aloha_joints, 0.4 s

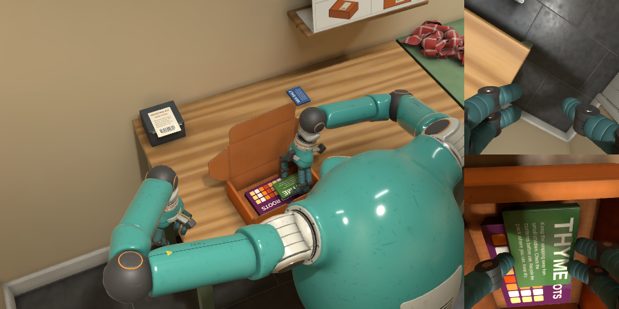R joints 61 38 -56 122 68 -90 -91, 325 -21 56, -4 25 -97, -100 3 4, 51, tips 0 -34 145, 12 37 146, -12 32 146. L joints 28 107 -26 132 98 -72 -27, 300 378 137, -1 0 -100, -35 94 0, 36, tips 0 27 146, 12 -26 147, -12 -27 147. Torso joints 472. Base. Camera -435 618 1364, 55 -32 -77, -52 -85 -2
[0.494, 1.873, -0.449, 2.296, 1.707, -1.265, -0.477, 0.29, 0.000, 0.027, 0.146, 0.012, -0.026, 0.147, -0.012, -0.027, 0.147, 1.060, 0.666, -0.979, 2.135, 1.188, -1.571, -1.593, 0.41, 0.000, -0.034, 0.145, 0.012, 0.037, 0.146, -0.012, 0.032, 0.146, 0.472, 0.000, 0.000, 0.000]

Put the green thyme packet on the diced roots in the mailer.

[0.493, 1.874, -0.449, 2.296, 1.708, -1.263, -0.479, 0.29, 0.000, 0.027, 0.146, 0.012, -0.026, 0.147, -0.012, -0.027, 0.147, 1.033, 0.665, -1.003, 2.119, 1.147, -1.538, -1.611, 0.29, 0.000, -0.026, 0.144, 0.012, 0.031, 0.146, -0.012, 0.027, 0.146, 0.472, 0.000, 0.000, 0.000]
